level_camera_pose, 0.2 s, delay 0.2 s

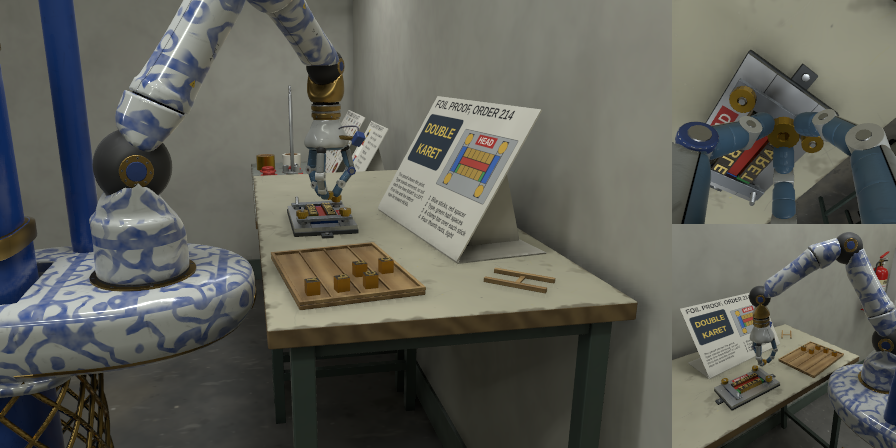R -22 269 1246, 0 100 -1, -97 -1 -26, 20, tips 0 -17 146, 15 9 146, -16 9 146. Base. Camera 359, 0 26 96, 100 2 0
R494567562500600499403499474020t500500500i500500500m500500500 B500500500

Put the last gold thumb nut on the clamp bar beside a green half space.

R484567582500600499429499429005t500509496i488493493m513493493
